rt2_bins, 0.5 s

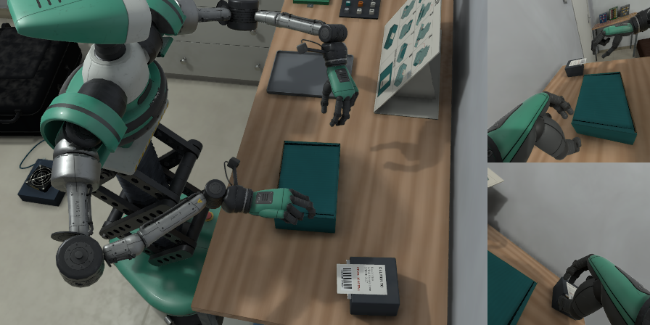R 557 -185 158, 59 10 -80, 79 13 60, 31, tips 15 24 124, 23 69 125, 6 70 125, -10 40 66, -21 39 60. L 561 148 153, -18 -28 -94, -66 74 -10, 44, tips 15 -17 124, 24 -76 125, 6 -76 126, -10 -40 66, -22 -39 60. Base. Camera 744 -859 1290, -26 56 -79, 95 29 -11

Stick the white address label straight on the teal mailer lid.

0 163 60 132 133 96 130 173 128 128 128 128 128 128 128 128 128 128 128 128 128 128 128 100 139 140 168 99 73 139 128 128 128 128 128 128 128 128 128 128 128 128 128 128 128 128 128 128
